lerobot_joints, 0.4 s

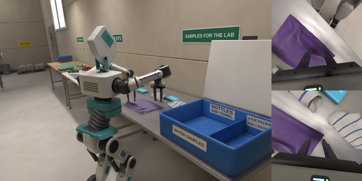R joints 109 42 -115 93 -76 78 45, 498 -234 80, -1 0 -100, 2 -100 0, 50. L joints 108 11 -107 101 -75 74 -65, 391 -2 77, 0 1 -100, -51 86 0, 50. Torso joints 301. Base. Camera -962 -1156 687, 75 60 -28, 61 -79 -7
{"right_j1.pos": 109.3, "right_j2.pos": 41.7, "right_j3.pos": -115.2, "right_j4.pos": 92.8, "right_j5.pos": -75.8, "right_j6.pos": 77.9, "right_j7.pos": 45.2, "right_grip.pos": 39, "left_j1.pos": 107.8, "left_j2.pos": 11.3, "left_j3.pos": -107.3, "left_j4.pos": 100.9, "left_j5.pos": -75.0, "left_j6.pos": 74.2, "left_j7.pos": -64.5, "left_grip.pos": 39, "t1.pos": 301.0, "forward.pos": 0.0, "left.pos": 0.0, "turn_left.pos": 0.0}

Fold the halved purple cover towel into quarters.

{"right_j1.pos": 108.7, "right_j2.pos": 40.7, "right_j3.pos": -115.8, "right_j4.pos": 92.6, "right_j5.pos": -76.1, "right_j6.pos": 76.5, "right_j7.pos": 52.9, "right_grip.pos": 39, "left_j1.pos": 105.9, "left_j2.pos": 3.7, "left_j3.pos": -105.9, "left_j4.pos": 97.6, "left_j5.pos": -75.8, "left_j6.pos": 73.8, "left_j7.pos": -76.0, "left_grip.pos": 39, "t1.pos": 300.9, "forward.pos": 0.0, "left.pos": -0.1, "turn_left.pos": 0.0}
